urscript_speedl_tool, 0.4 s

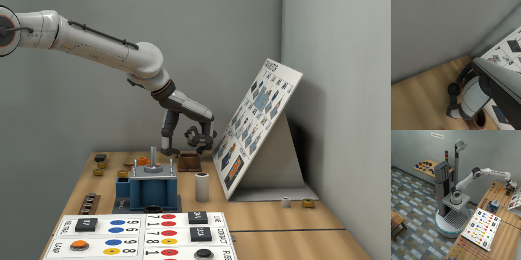R -19 383 1611, 1 100 0, 88 -1 47, 29, tips 23 31 155, 23 102 156, 9 62 106, -14 57 94, -30 55 84. Base. Camera 390, 0 19 98, 100 0 0

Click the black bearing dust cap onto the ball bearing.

speedl(in_tool([0.001, 0.001, 0.002, 0.00, 0.00, 0.00]), a=5)
rq_move(218)
set_thumb([0.002, 0.019, 0.000])
set_index([0.001, -0.012, 0.000])
set_middle([0.000, 0.000, 0.000])
set_ring([0.000, 0.000, 0.000])
set_little([0.000, 0.000, 0.000])
set_base([0.000, 0.000, 0.000])
